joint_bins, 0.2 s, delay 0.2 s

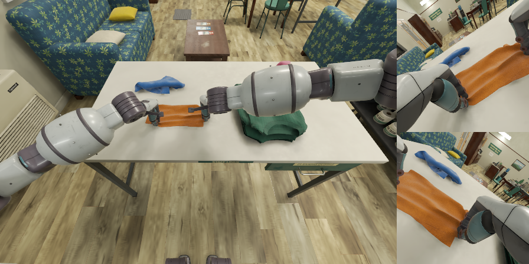R joints 108 35 -113 109 34 -60 91, 706 -36 821, 2 1 -100, 99 11 2, 0, tips 21 48 154, 30 60 154, 5 62 155. L joints 58 50 -52 116 26 -73 57, 679 208 822, 3 -1 -100, -100 -2 -3, 0, tips 21 -46 154, 30 -65 155, 6 -64 155. Torso joints 472. Base. Head 0 55. Camera 191 0 1422, 57 0 -82, 0 -100 0

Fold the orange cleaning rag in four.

129 128 128 128 129 128 128 0 128 128 128 128 128 128 128 128 128 128 128 128 128 129 127 128 1 128 128 128 128 128 128 128 128 128 128 128 128 128 128 128
